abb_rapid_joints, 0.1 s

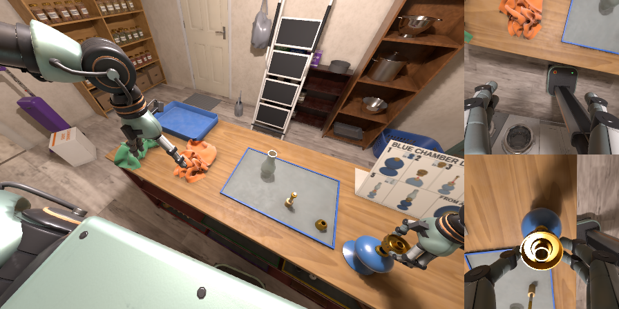R joints -5 71 121 72 -96 -139, 381 -413 210, -1 0 -100, -98 21 0, 52, tips 0 -36 145, 12 34 147, -12 33 147. L joints 8 135 138 -51 64 -54, 322 312 405, 0 0 -100, 0 -100 0, 126, tips 0 75 145, 12 -74 147, -12 -74 147. Torso joints 800. Base. Camera 126 25 738, 62 22 -76, 33 -94 0
T_ROB_R: MoveAbsJ [-4.6,71.2,120.9,71.5,-95.7,-138.7], vmax, fine, tool0;
T_ROB_R: g_MoveTo 51.8;
T_ROB_R: Set_thumb [0.0,-35.6,145.1];
T_ROB_R: Set_index [11.5,33.6,146.5];
T_ROB_R: Set_middle [-11.5,32.9,146.5];
T_ROB_L: MoveAbsJ [7.9,135.1,138.1,-50.7,64.5,-54.5], vmax, fine, tool0;
T_ROB_L: g_MoveTo 126.1;
T_ROB_L: Set_thumb [0.0,75.1,145.4];
T_ROB_L: Set_index [11.5,-74.1,146.5];
T_ROB_L: Set_middle [-11.5,-74.1,146.5];
Set_torso [799.8];
Set_base [0.0,0.0,0.0];

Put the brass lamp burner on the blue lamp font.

T_ROB_R: MoveAbsJ [-6.9,69.7,119.8,69.0,-94.0,-140.1], vmax, fine, tool0;
T_ROB_R: g_MoveTo 37.1;
T_ROB_R: Set_thumb [0.0,-9.1,137.3];
T_ROB_R: Set_index [11.5,11.7,141.6];
T_ROB_R: Set_middle [-11.5,11.0,140.7];
T_ROB_L: MoveAbsJ [7.9,135.0,138.0,-50.8,64.6,-54.4], vmax, fine, tool0;
Set_base [0.0,-0.1,0.0];
